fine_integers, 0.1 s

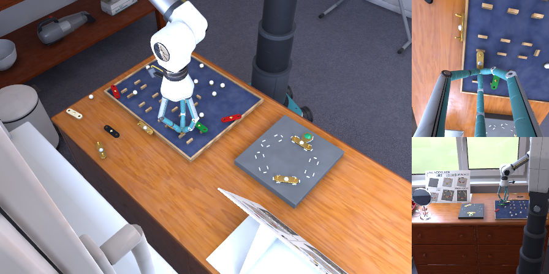R 337 -530 34, 0 0 -100, 0 100 0, 1, tips 0 -7 199, 5 3 199, -5 3 199. Base. Camera 998 -736 837, -58 24 -78, 42 91 -3
33682,-53009,3408,-57,-31376,14,68,0,-748,19886,549,338,19944,-531,338,19890,0,0,0

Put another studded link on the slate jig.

33758,-52996,4257,-194,-31445,55,0,0,-87,19700,-365,-225,19571,312,-120,19535,19,3,1
